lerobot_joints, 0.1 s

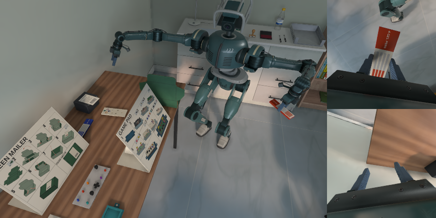R joints 90 74 -76 50 76 -79 -166, 476 -713 123, 31 -23 -92, 62 78 1, 70. L joints 96 115 -85 117 103 -101 -106, 228 494 103, -1 -17 -98, -94 33 -5, 46. Torso joints 264. Base. Camera 1468 535 1048, -58 -45 -68, -60 80 -1
{"right_j1.pos": 90.1, "right_j2.pos": 74.1, "right_j3.pos": -76.2, "right_j4.pos": 49.9, "right_j5.pos": 76.4, "right_j6.pos": -78.6, "right_j7.pos": -166.5, "right_grip.pos": 64, "left_j1.pos": 96.4, "left_j2.pos": 115.4, "left_j3.pos": -84.5, "left_j4.pos": 116.5, "left_j5.pos": 102.9, "left_j6.pos": -101.3, "left_j7.pos": -106.3, "left_grip.pos": 42, "t1.pos": 263.5, "forward.pos": 0.0, "left.pos": 0.0, "turn_left.pos": 0.0}

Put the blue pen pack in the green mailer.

{"right_j1.pos": 90.1, "right_j2.pos": 74.1, "right_j3.pos": -76.2, "right_j4.pos": 49.9, "right_j5.pos": 76.4, "right_j6.pos": -78.5, "right_j7.pos": -166.5, "right_grip.pos": 64, "left_j1.pos": 96.4, "left_j2.pos": 115.3, "left_j3.pos": -84.5, "left_j4.pos": 116.5, "left_j5.pos": 102.9, "left_j6.pos": -101.4, "left_j7.pos": -106.2, "left_grip.pos": 41, "t1.pos": 263.5, "forward.pos": -12.6, "left.pos": -14.6, "turn_left.pos": 2.2}
